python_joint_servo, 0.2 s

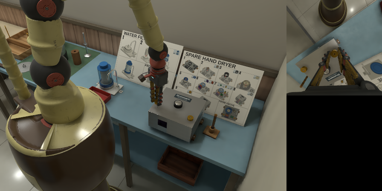R joints 19 9 45 106 0 19 -1, 434 -139 172, 1 0 -100, 32 95 0, 26. Torso joints 426. Base. Camera -236 -666 969, 55 50 -67, 66 -75 -2
arm.servo_j([0.334, 0.164, 0.777, 1.857, 0.004, 0.330, -0.013])
arm.gripper.move(0.026)
torso.move(0.426)
base.move(0.000, 0.000, 0.000)

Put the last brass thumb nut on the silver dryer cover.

arm.servo_j([0.335, 0.169, 0.782, 1.855, 0.004, 0.323, -0.013])
arm.gripper.move(0.015)
